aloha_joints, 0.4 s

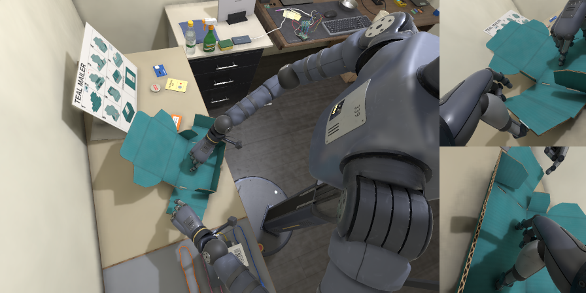R joints 29 17 -74 73 43 -29 -36, 441 31 832, 28 -2 -96, 12 99 2, 75, tips 13 -16 121, 15 106 124, 6 44 75, -10 40 66, -22 39 60. L joints -21 48 -22 101 1 -3 35, 394 270 906, 35 -17 -92, -84 37 -39, 53, tips 18 1 123, 15 -91 124, 6 -44 74, -10 -40 66, -22 -39 60. Torso joints 923. Base. Camera 313 380 1747, 6 -44 -90, -92 -38 12
[-0.371, 0.832, -0.393, 1.761, 0.020, -0.052, 0.613, 0.55, 0.018, 0.001, 0.123, 0.015, -0.091, 0.124, 0.006, -0.044, 0.074, -0.010, -0.040, 0.066, -0.022, -0.039, 0.060, 0.504, 0.299, -1.285, 1.272, 0.752, -0.507, -0.636, 0.78, 0.013, -0.016, 0.121, 0.015, 0.106, 0.124, 0.006, 0.044, 0.075, -0.010, 0.040, 0.066, -0.022, 0.039, 0.060, 0.923, 0.000, 0.000, 0.000]

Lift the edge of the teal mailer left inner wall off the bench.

[-0.474, 0.608, -0.199, 1.836, -0.140, -0.307, 0.552, 0.49, 0.019, -0.005, 0.124, 0.015, -0.090, 0.125, 0.006, -0.044, 0.074, -0.010, -0.040, 0.066, -0.021, -0.039, 0.060, 0.512, 0.278, -1.315, 1.196, 0.811, -0.478, -0.685, 0.63, 0.019, -0.001, 0.125, 0.021, 0.096, 0.127, 0.006, 0.044, 0.074, -0.010, 0.040, 0.067, -0.021, 0.039, 0.060, 0.921, 0.000, 0.000, 0.000]
